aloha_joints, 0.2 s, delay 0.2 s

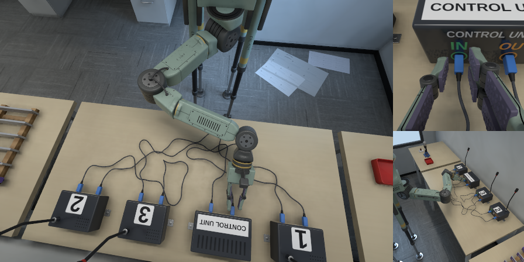R joints 43 90 -93 115 -143 74 81, 855 114 817, 80 0 -60, 0 -100 0, 26. Torso joints 567. Base. Camera 867 -8 1495, -37 -7 -93, -13 99 -2
[0.743, 1.573, -1.624, 2.000, -2.499, 1.291, 1.420, 0.22, 0.567, 0.000, 0.000, 0.000]

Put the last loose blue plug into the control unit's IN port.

[0.795, 1.655, -1.529, 2.151, -2.388, 1.395, 1.449, 0.55, 0.564, 0.000, 0.000, 0.000]
